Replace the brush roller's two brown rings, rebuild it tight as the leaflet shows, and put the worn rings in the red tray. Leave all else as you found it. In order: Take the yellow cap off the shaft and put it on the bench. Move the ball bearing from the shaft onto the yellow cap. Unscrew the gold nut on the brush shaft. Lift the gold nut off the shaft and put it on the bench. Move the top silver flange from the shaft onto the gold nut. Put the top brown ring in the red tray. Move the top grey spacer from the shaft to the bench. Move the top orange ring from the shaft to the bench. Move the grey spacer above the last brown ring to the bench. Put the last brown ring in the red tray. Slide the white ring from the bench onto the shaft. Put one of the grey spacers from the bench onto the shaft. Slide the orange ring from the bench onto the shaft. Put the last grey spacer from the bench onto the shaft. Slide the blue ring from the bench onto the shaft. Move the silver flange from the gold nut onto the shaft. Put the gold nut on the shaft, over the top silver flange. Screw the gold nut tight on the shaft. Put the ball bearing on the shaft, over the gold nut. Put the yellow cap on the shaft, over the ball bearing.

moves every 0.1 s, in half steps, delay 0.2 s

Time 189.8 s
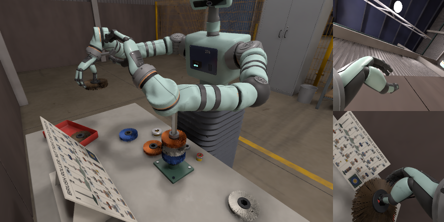C528 R413561434500600500433500426031t513517604i521561605m505561604e442542520 L459517378414500551500600500031t513483604i520439605m506439605e563547380

B509476499
B505487500
hold
hold
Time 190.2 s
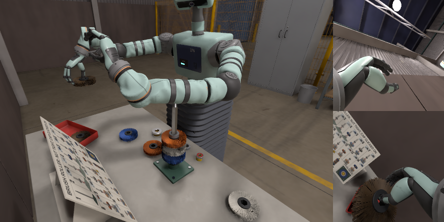C528 R398561444500600500432500426031t513517604i521561605m505561604e428542529 L443517388414500552500600500031t513483604i520439605m506439605e548547389

hold
hold
hold
L497496505
